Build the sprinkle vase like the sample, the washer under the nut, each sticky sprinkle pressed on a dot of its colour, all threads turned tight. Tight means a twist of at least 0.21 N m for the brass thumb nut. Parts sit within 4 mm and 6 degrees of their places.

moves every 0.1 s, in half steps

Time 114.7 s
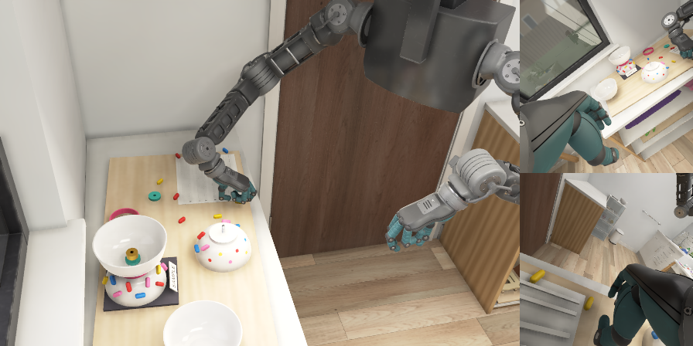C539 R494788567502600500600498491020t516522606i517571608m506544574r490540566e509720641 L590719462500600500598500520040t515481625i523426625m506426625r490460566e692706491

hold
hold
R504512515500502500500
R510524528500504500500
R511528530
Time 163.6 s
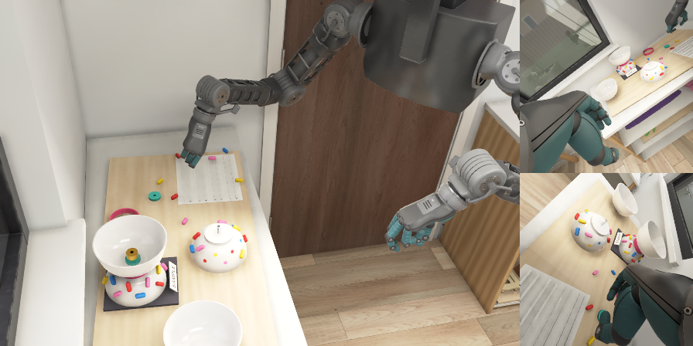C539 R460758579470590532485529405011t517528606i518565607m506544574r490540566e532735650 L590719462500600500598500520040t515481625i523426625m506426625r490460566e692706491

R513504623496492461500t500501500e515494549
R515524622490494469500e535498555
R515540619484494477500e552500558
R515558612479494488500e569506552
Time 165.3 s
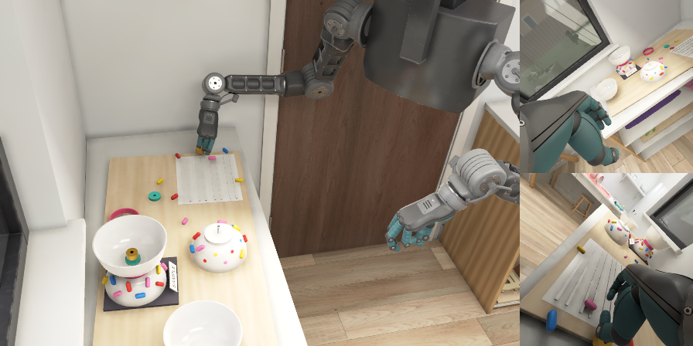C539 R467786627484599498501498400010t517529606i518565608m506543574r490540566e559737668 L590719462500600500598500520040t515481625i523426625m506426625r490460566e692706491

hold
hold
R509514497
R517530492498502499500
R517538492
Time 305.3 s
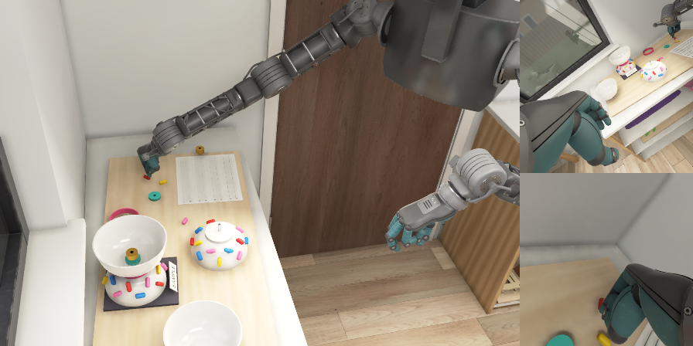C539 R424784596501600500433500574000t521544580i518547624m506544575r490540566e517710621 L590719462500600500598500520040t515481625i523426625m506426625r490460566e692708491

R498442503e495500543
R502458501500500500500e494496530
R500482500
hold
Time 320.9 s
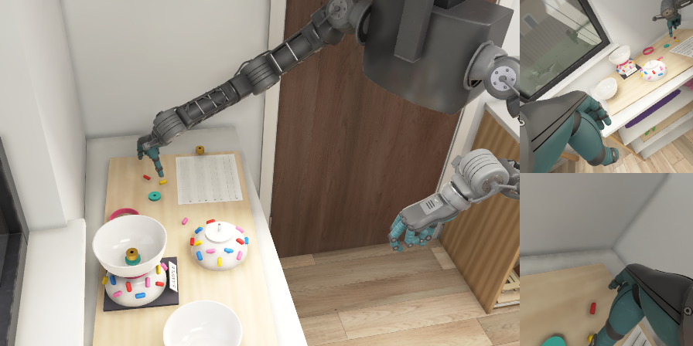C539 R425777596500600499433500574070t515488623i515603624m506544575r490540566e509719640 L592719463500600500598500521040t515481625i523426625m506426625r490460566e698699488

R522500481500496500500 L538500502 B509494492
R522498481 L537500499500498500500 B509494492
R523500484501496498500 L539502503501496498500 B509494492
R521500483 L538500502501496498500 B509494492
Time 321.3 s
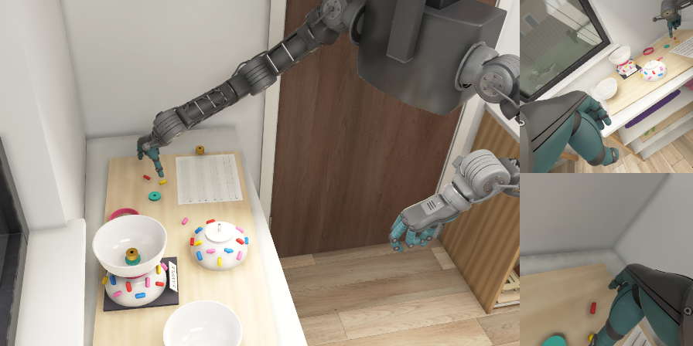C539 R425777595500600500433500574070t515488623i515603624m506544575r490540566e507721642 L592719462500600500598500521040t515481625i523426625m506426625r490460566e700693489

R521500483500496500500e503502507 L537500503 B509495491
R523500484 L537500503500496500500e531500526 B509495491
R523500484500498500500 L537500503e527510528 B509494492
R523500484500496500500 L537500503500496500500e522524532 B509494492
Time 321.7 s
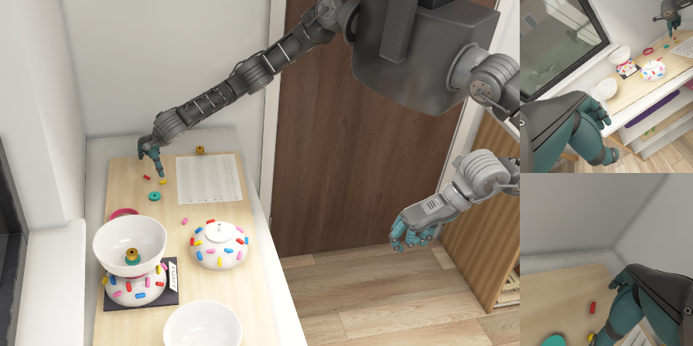C539 R425777595500600500433500574070t515488623i515603624m506544575r490540566e504722644 L592719463500600500598500521040t515481625i523426625m506426625r490460566e699693491

R521500483 L538500502e518530534 B509495492
R521500483500496500500 L538500502500496500500 B509495492
R521500483 L538500502 B509494492
R521500488500498500500 L535500505500496500500 B509495492
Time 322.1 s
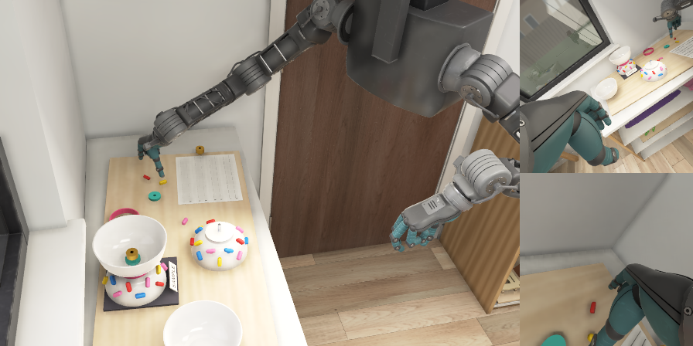C539 R425777595500600500433500574070t515488623i515603624m506544575r490540566e503723646 L592719463499600500598501521040t515481625i523426625m506426625r490460566e695700496

R521500488500496500500 L535500505 B509495492
R522502481 L536500501499498497500 B509495493
R519500486501498498500 L534500504499498497500 B509496493
R519498484500498500500 L532500503500496500500 B508496493
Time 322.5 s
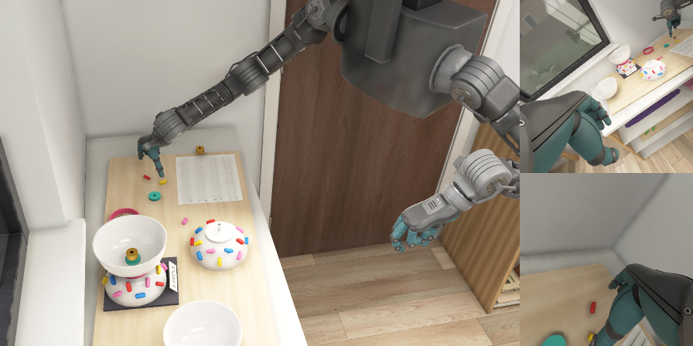C539 R425777595500600500433500574070t515488623i515603624m506544575r490540566e501725647 L592719462500600500598500521040t515481625i523426625m506426625r490460566e691705500

R519500486500496500500 L532500503500496500500 B507495493
R520502492 L530502506 B508495493
R517500490500498500500 L528500505500498500500 B508496493
R516500484500498500500 L527498499500496500500 B507497494
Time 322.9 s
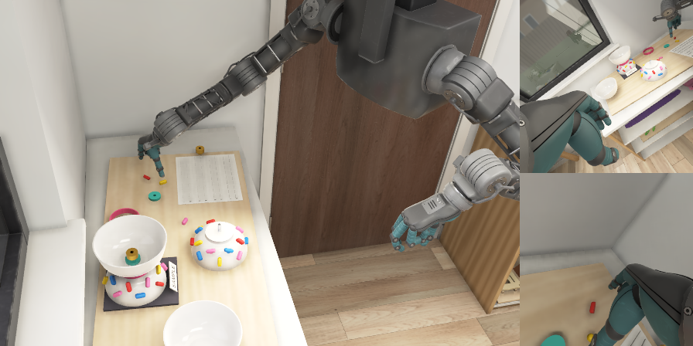C539 R425777595500600500433500574070t515488623i515603624m506544575r490540566e499726649 L592719462499600500598501521040t515481625i523426625m506426625r490460566e688709504

R517500490500498500500 L529500503 B507497494
R517500490500498500500 L528500505 B507496494
R514500490500498500500 L522500503500498500500 B506496495
R511500491500496500500 L522500503 B506497495
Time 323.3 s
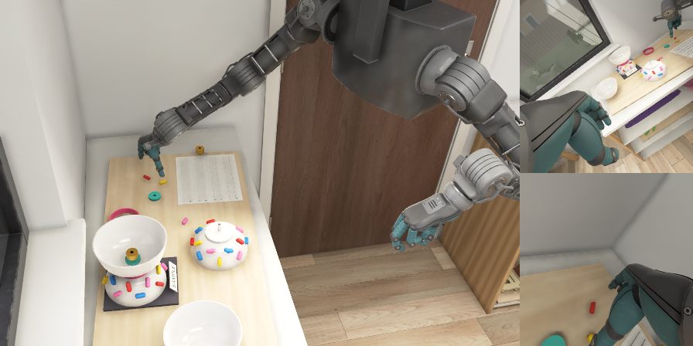C539 R426777595500600500433500574070t515488623i515603624m506544575r490540566e498727650 L592719463499600500598501521040t515481625i523426625m506426625r490460566e684712508

R516502491 L525500503501498498500 B506498495
R513500492 L520500502 B505498495
R510500492 L516500501500498500500 B505497496
R511500495500498500500 L517500504 B505498496
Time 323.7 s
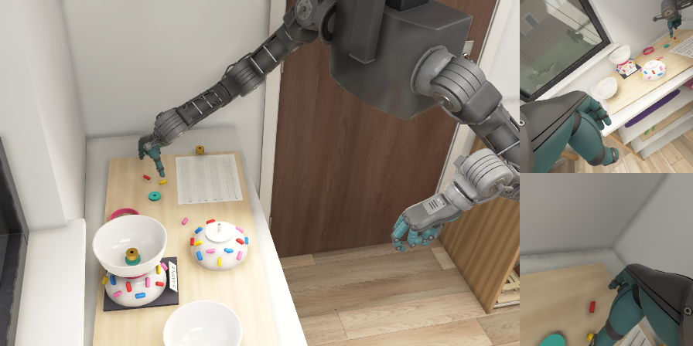C539 R426777595500600500433500574070t515488623i515603624m506544575r490540566e497727651 L593719463500600500598500521040t515481625i523426625m506426625r490460566e682713510

R509500494 L515500503500498500500 B504498497
R508500491 L514500500 B503498497
R507500497 L512502504 B503499497
R505500496500498500500 L510500500 B503499498
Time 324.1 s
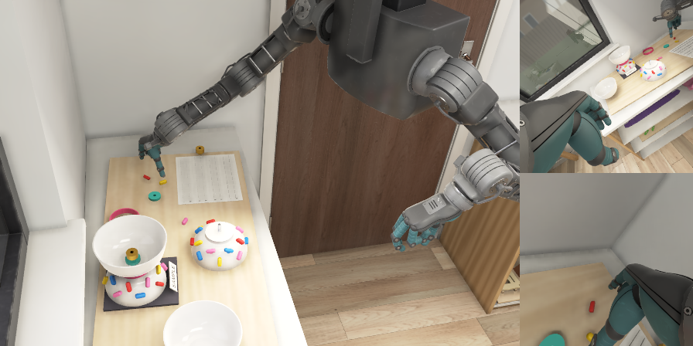C539 R426777595500600500433500574070t515488623i515603624m506544575r490540566e497728651 L593719463500600500598500521040t515481625i523426625m506426625r490460566e680714512

R505500496 L508498498 B502499498
R504500498 L507500500500498500500 B502499498
L506502502
hold
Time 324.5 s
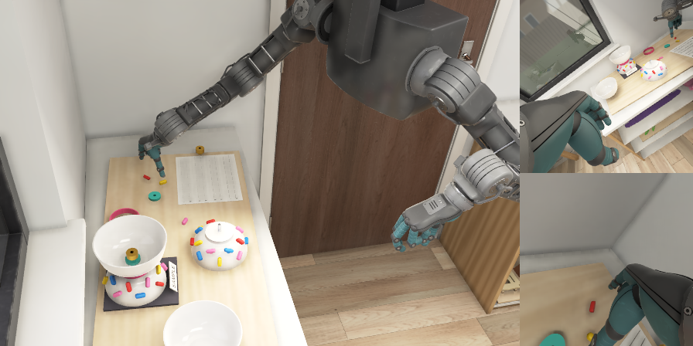C539 R426777595500600500433500574070t515488623i515603624m506544575r490540566e497728651 L593719463499600500598500521040t515481625i523426625m506426625r490460566e679715513

L502500501
R503500499
hold
hold
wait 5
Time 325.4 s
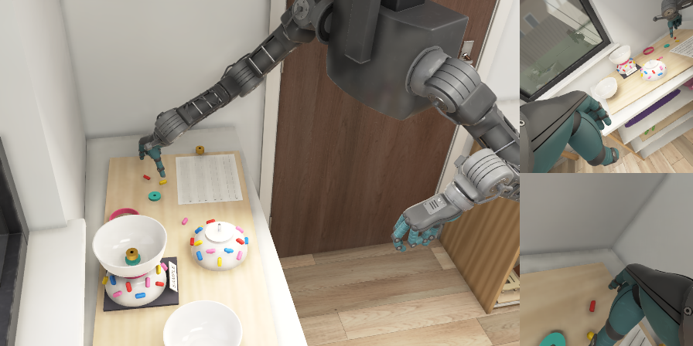C539 R426777595500600500433500574070t515488623i515603624m506544575r490540566e497728651 L593719463500600500598500521040t515481625i523426625m506426625r490460566e679715513

R497484501506498495500t500515501i500489501
R496472499514494487500t500516501i500488501
R491480499524490480500t500513498i500488498
R490498500534488472500t500509493i500490490
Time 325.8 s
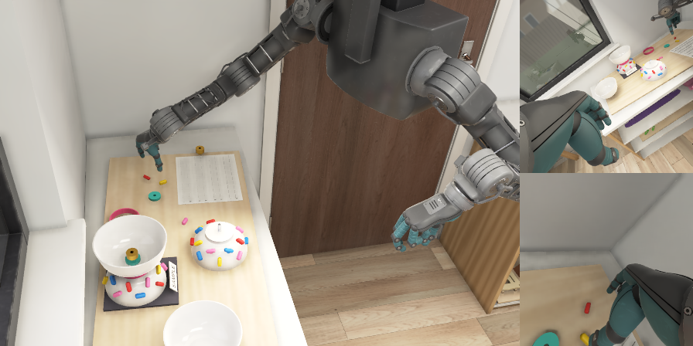C539 R426774596508599510430499571049t515504624i515591625m506544575r490540566e493726648 L593719463500600500598500521040t515481625i523426625m506426625r490460566e679715513

R488512499539486468500t501511485i501488482
R487522498540486467500t501510485i501490485
R487532501539486468500t501511489i501490492
R490538500536486469500t499502498i499500501m500500499
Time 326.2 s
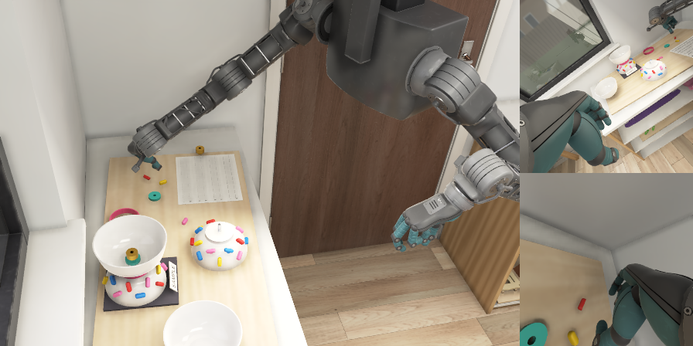C539 R424777597529587540422497563028t516517608i517576608m506544575r490540566e487720632 L593719463500600500598500521040t515481625i523426625m506426625r490460566e679715513

R493542500531488473500t500505498i500496499m500500498r500501498
R494542498525490478500t500500499i500498499m500499500r500501500
R497534501515494489500t500504498i501495498m500500499r500500499
R499522502508496496500t500499500i500499500m500500501r500500501
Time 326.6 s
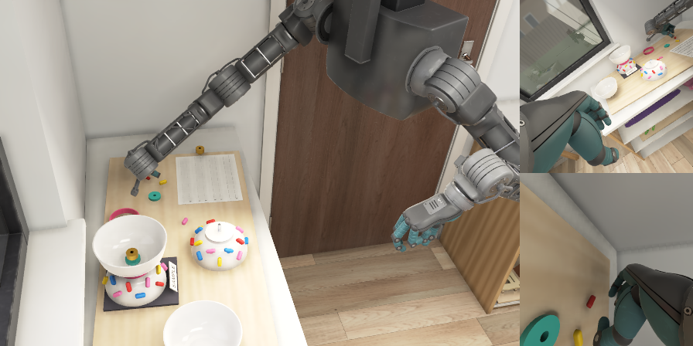C539 R423785597538572557418499557023t516520606i517572607m506543574r490541565e486715614 L593719463500600500598500521040t515481625i523426625m506426625r490460566e679715513

R499512504t500503499i500497499m500500499r500500499
Rt500499500i500499500m500500501r500500501
Rt500502499i500497499m500500499r500500499
Rt501500501i500502501m500500501r500500501
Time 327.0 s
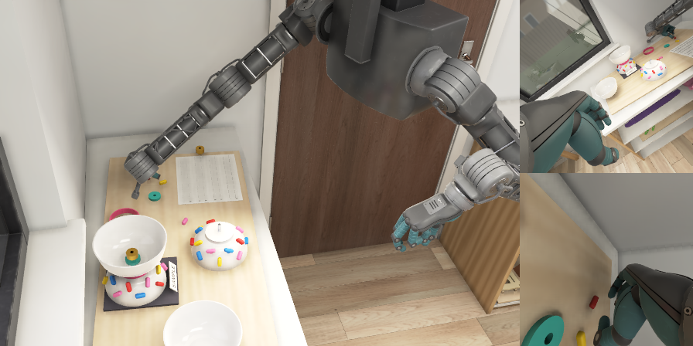C539 R423786598538572558417499556020t516521606i517570607m506544574r490541565e487714612 L593719463500600500598500521040t515481625i523426625m506426625r490460566e679715513

R499504502499498502500
R494518508499486502500
R489532516500476500500
R494538523500478500500
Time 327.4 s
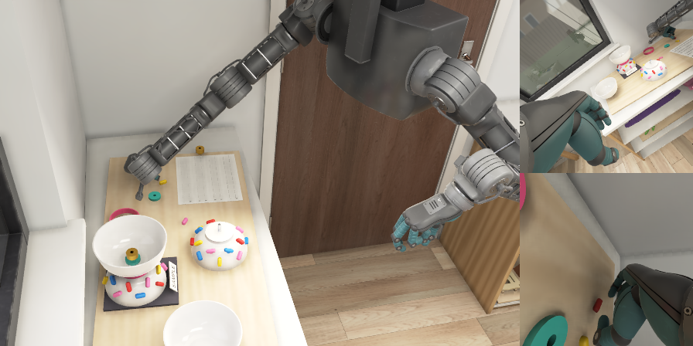C539 R421790600532572562412498548021t517522607i517572608m506543574r490541566e487717616 L593719463500600500598500521040t515481625i523426625m506426625r490460566e679715513

R500534522499486502500
R501522516
R503512509
R503510507
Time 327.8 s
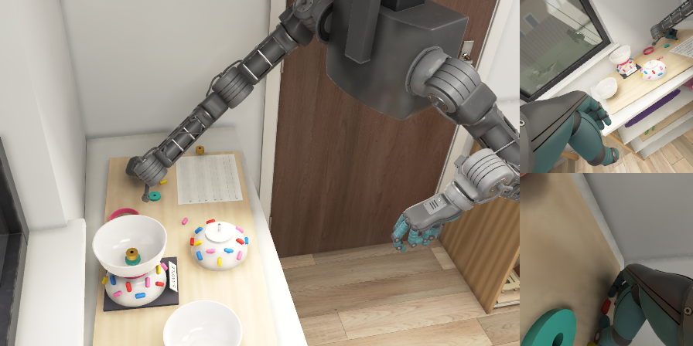C539 R421794603528572563409498542021t516522606i517572607m506543574r490541566e488720621 L593719463500600500598500521040t515481625i523426625m506426625r490460566e679715513

hold
hold
hold
Rt502504501i500496501
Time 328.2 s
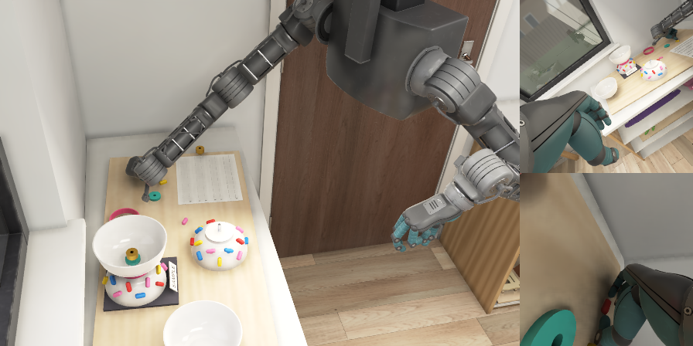C539 R421794603528573563409498542020t515522606i517571607m506543574r490541566e488720621 L593719463500600500598500521040t515481625i523426625m506426625r490460566e679715513

hold
Ri501496501
Rt502503500i501495500
Rt502503500
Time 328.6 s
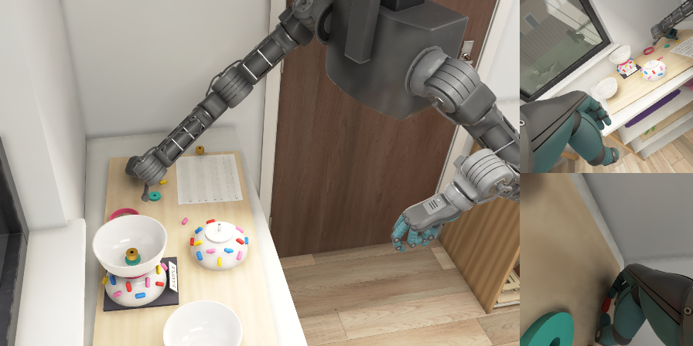C539 R420794603527573563409498542015t516525606i517568607m506543574r490541566e488720621 L593719463500600500598500521040t515481625i523426625m506426625r490460566e679715513

Rt501498500i500495500
hold
Ri501496501
R510510500499500497500i501496501
Rt501500500i500500501
Rt501503499i500498499m500500498r500500498
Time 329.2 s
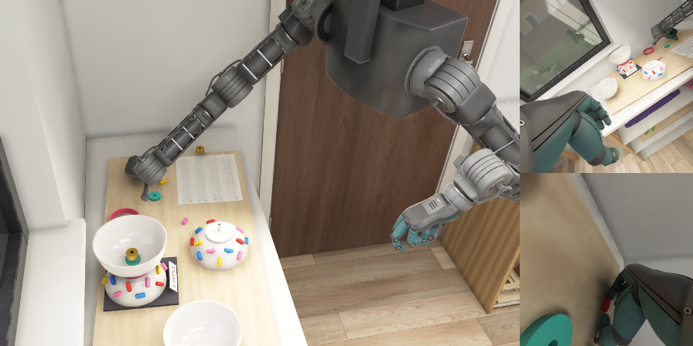C539 R420794604527573563409497542015t516524606i518565607m506543574r490541566e488720621 L593719463499600500598500521040t515481625i523426625m506426625r490460566e679715513

Ri500497499m500500497r500500497
R509508501t501502500m500500497r500500497
R509502501m500500497r500500497
R507496500t500501500m500500497r500500497
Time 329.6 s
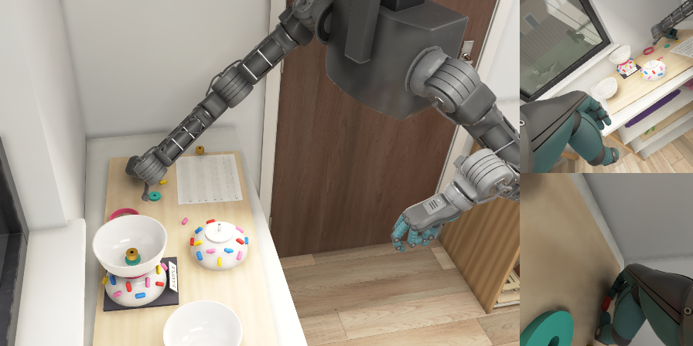C539 R421794604528573563409498542012t517527605i518564606m506543571r490541563e488720622 L593719463500600500598500521040t515481625i523426625m506426625r490460566e679715513

R504486501t500502500i500498500m500500497r500500497
R500482500m500500497r500501498
Ri500498500
Rt500504501i500497501m500500507r500499506
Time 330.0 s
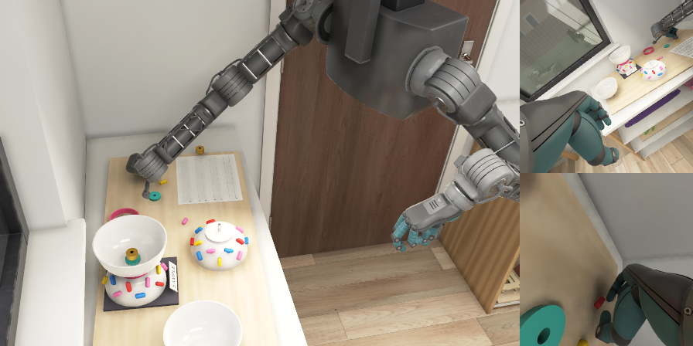C539 R421792604528572563409498542009t517529605i518561606m506544567r490541560e488720624 L593719463500600500598500521040t515481625i523426625m506426625r490460566e679715513

Ri500497501
Rt500504501i500496501
Rt501504500i501495500
Ri501495500
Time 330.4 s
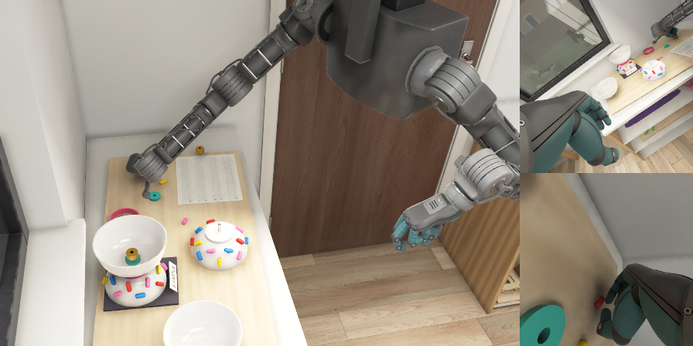C539 R421792604528572563409499542003t517533606i518558608m506543574r490540566e488720624 L593719463500600500598500521040t515481625i523426625m506426625r490460566e679715513

Rt500503500i500495500
Rt500503500i500495500
R500498500t499488500i498516500
R500494500t500486501i498519500
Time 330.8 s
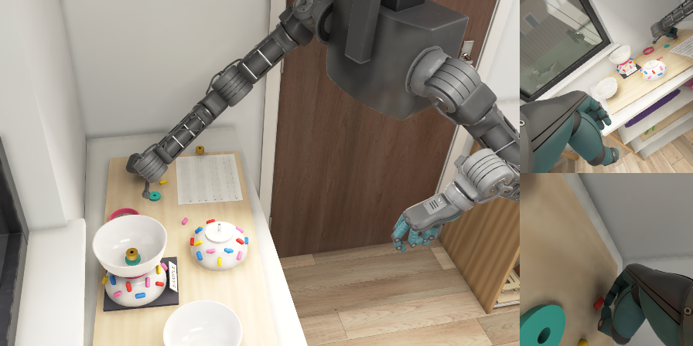C539 R421792604528572563409499542000t517536607i519553608m506543574r490540566e488720624 L593719463500600500598500521040t515481625i523426625m506426625r490460566e679715513

R503482495t499488501i498516499
R506464485t499495499
R505464482501498498500
R504482488
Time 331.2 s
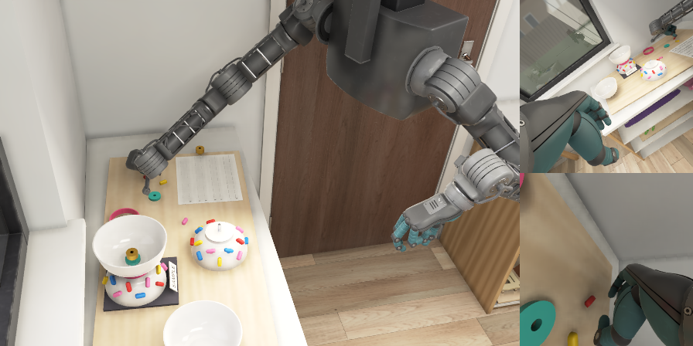C539 R422786602528572563409499542020t516522607i517571607m506544575r490540566e487720626 L593719463500600500598500521040t515481625i523426625m506426625r490460566e679715513

hold
hold
hold
R500486500494504505500
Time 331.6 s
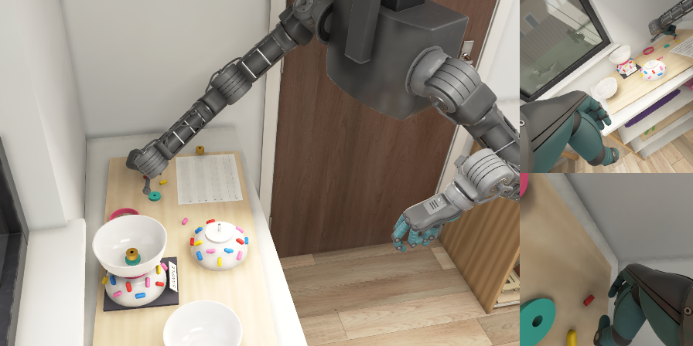C539 R422785601528572564409499541020t516522606i517572607m506544575r490540566e487720626 L593719463500600500598500521040t515481625i523426625m506426625r490460566e679715513

R502472501488508511500
R505474506479514517500
R508482506470518523500
R508490506466520525500
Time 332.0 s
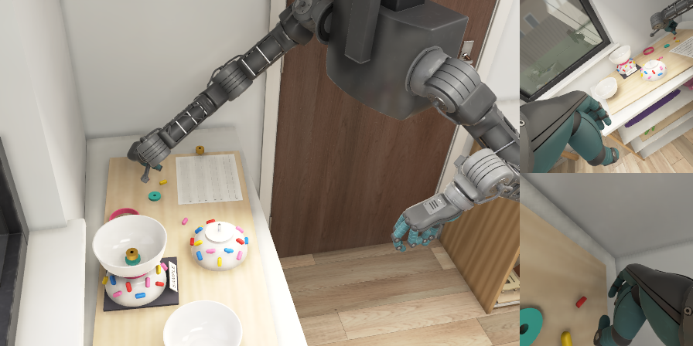C539 R423781601523584549414495550020t516522606i517572607m506544575r490540566e488722636 L593719463500600500598500521040t515481625i523426625m506426625r490460566e679715513

R509498504465522527500
R509506504465522527500
R509512504466522525500
R508520506466522525500e529518546
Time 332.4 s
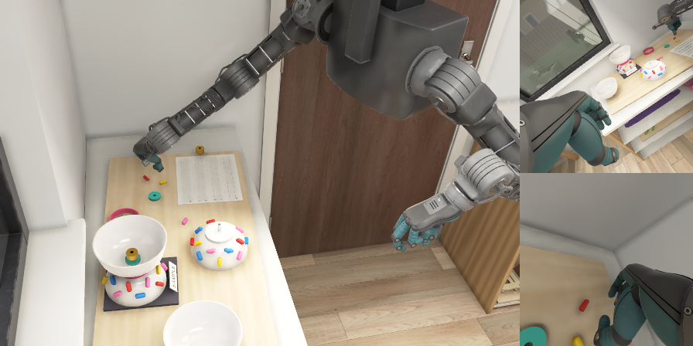C539 R425782600511597521424494565020t516522606i517572607m506544575r490540566e494727646 L593719463500600500598500521040t515481625i523426625m506426625r490460566e679715513

R509526504466520525500
R508526503475514519500
R504522501488508511500
R500512500
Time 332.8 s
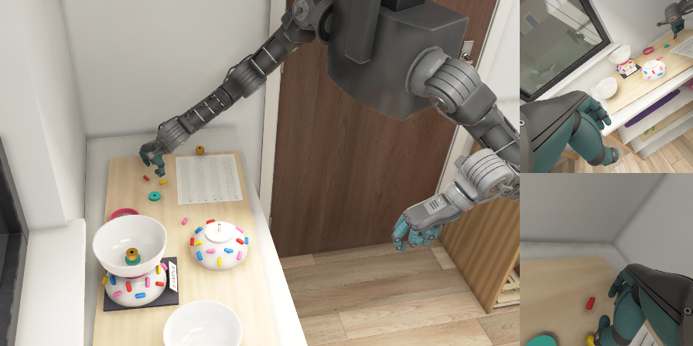C539 R426787600499600503432497573020t516522606i517572607m506544575r490540566e499730653 L593719463500600500598500521040t515481625i523426625m506426625r490460566e679715513

hold
R499500502500500500500
R500500500
R498502499
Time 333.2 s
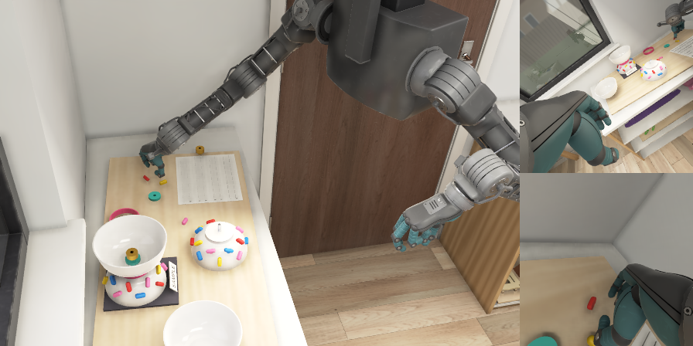C539 R426788600498600502433497574020t516522606i517572607m506544575r490540566e499730653 L593719463500600500598500521040t515481625i523426625m506426625r490460566e679715513

R486514495500496500500
R474524492498494499500
R476530493
R485528494500498500500
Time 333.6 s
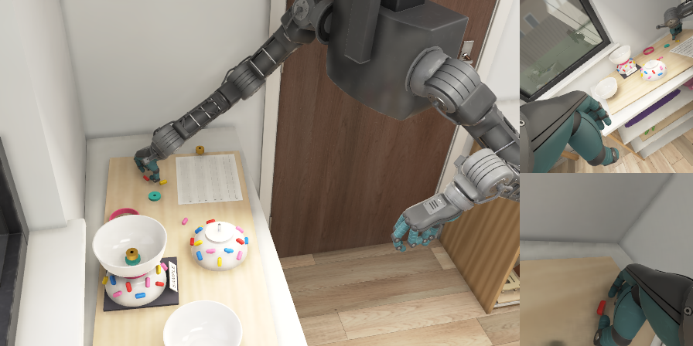C539 R421793599499600501431498572020t516522606i517572607m506544575r490540566e498730650 L593719463500600500598500521040t515481625i523426625m506426625r490460566e679715513

R494524498
R498514499
R498506499
R500504500
Rt501500501
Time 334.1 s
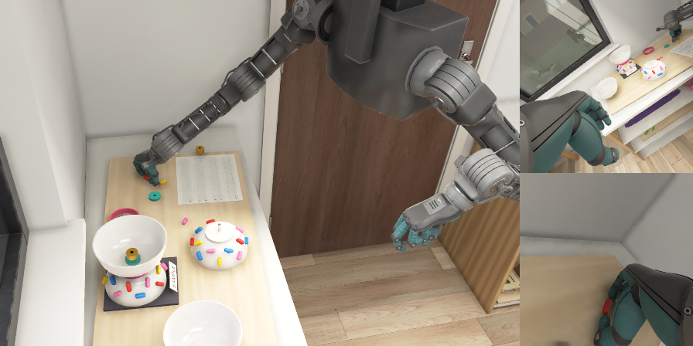C539 R421796599498600502430498572020t516522606i517571607m506544575r490540566e498730648 L593719463500600500598500521040t515481625i523426625m506426625r490460566e679715513

Ri500501501
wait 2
Rt501505501i500496501
Rt501505500
Ri500495500
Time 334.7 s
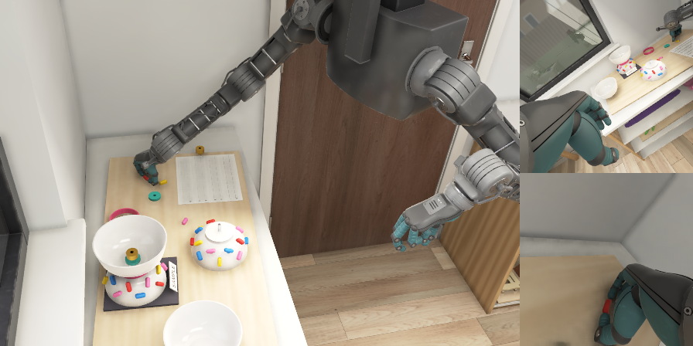C539 R420796599498600501430498572016t517525606i517569608m506544575r490540566e498730648 L593719463500600500598500521040t515481625i523426625m506426625r490460566e679715513

Ri501495500
Ri501495500
Rt500497500i501495500
Rt500499500i500499500m500500499
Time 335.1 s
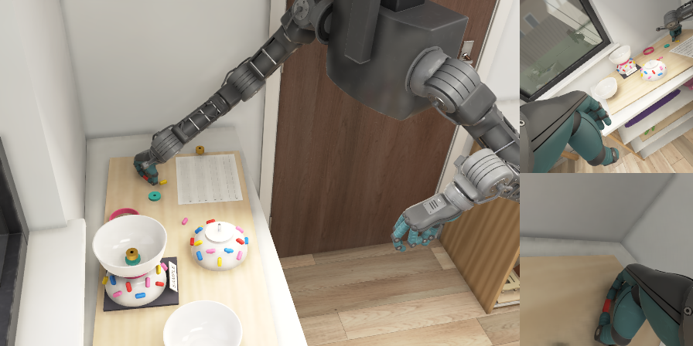C539 R420796599498600502430498572013t517525606i518564608m506544575r490540566e498730648 L593719463500600500598500521040t515481625i523426625m506426625r490460566e679715513

Rt500501499i500499499m500500497r500500498
R503502499r500500497
R503498499t501503500i500498500m500500497r500500497
R500490500m500500497r500500497
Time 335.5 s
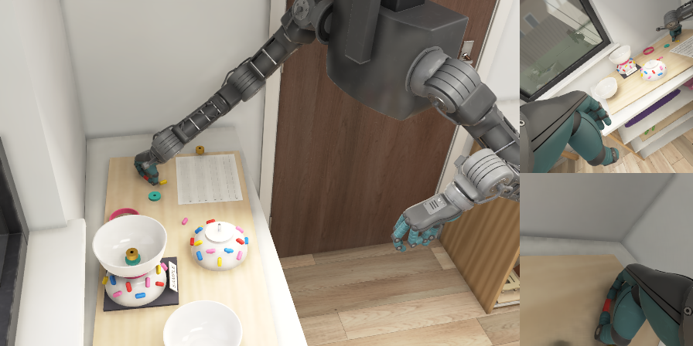C539 R421796599498600502430498572012t517527606i518565608m506544571r490540563e498730648 L593719463500600500598500521040t515481625i523426625m506426625r490460566e679715513

R499482502m500500497r500500497
R499482502m500500497r500501498
R500490500i500497499
hold
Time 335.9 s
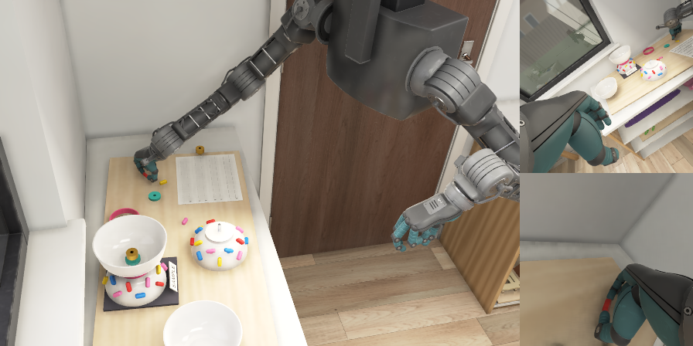C539 R421793599498600502430498572011t518528606i517565608m506544568r490541560e498730649 L593719463500600500598500521040t515481625i523426625m506426625r490460566e679715513

hold
hold
R496480499495500504500
R492462497489500509500
R483460493482502519500
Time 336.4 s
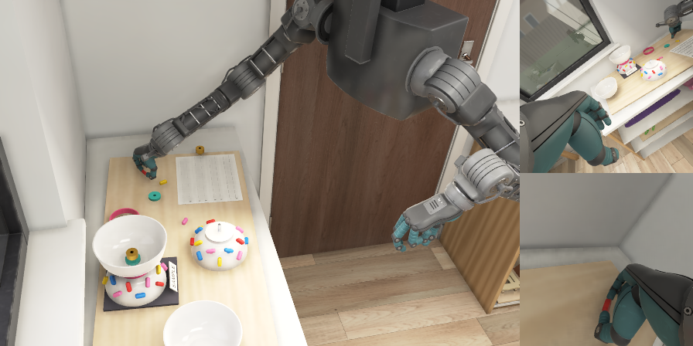C539 R420789598495600498430498572011t518528606i517565608m506544567r490541560e498730651 L593719463500600500598500521040t515481625i523426625m506426625r490460566e679715513

R476472489474504528500e511498534
R470488487467502533500
R467502487467502533500
R470518487467504533500
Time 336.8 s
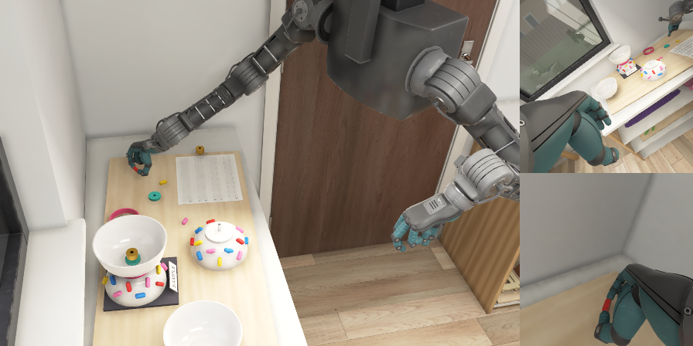C539 R414785595476595479432499573011t518528606i517565608m506544567r490541560e501730657 L593719463500600500598500521040t515481625i523426625m506426625r490460566e679715513

R473532486468504532500
R484534491478502521500
R493530495488500511500
R496518499t499501499
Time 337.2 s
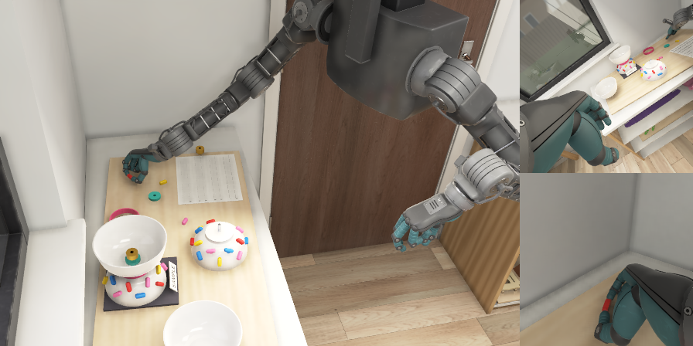C539 R408791592458582462433500574011t518528606i517565608m506544567r490541560e506733657 L593719463500600500598500521040t515481625i523426625m506426625r490460566e679715513

R500506500499500502500
R500500500
Rm500500501
R500502500
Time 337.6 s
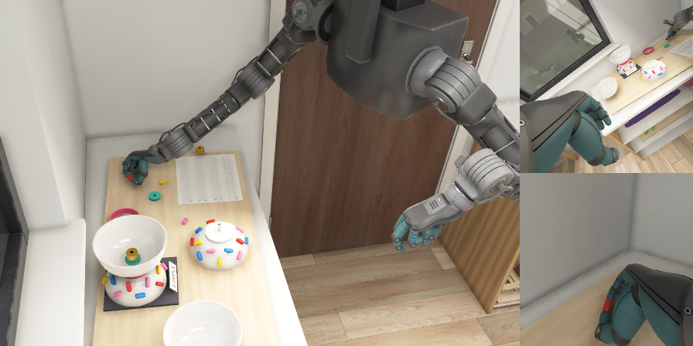C539 R408792592458582461433500574011t517528606i517565608m506544568r490541560e506733657 L593719463500600500598500521040t515481625i523426625m506426625r490460566e679715513

R500506500
R500510500
R500510500
R500510500
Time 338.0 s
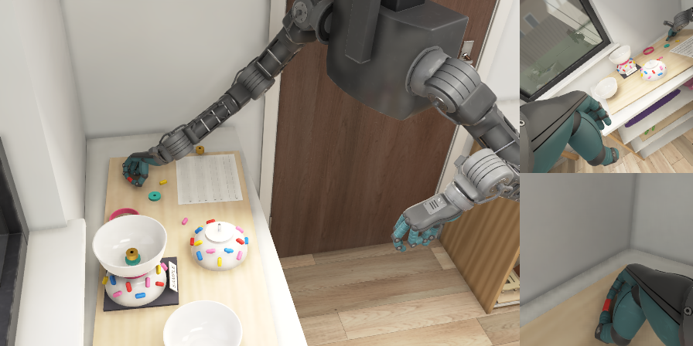C539 R408794592458582461433500574011t517528606i517565608m506544568r490541560e506733656 L593719463500600500598500521040t515481625i523426625m506426625r490460566e679715513

R500510500
hold
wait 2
Ri500498499
Rt499500500i500499500
